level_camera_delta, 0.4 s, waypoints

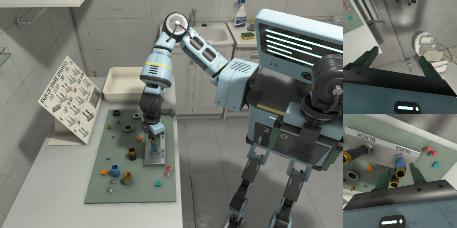R -79 803 780, 0 100 0, 53 0 -85, 52. L 297 462 404, 0 100 0, 85 0 -52, 110. Base. Camera 912, 0 64 77, 100 0 0

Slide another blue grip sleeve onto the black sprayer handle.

R457479472500488500500 L499500500
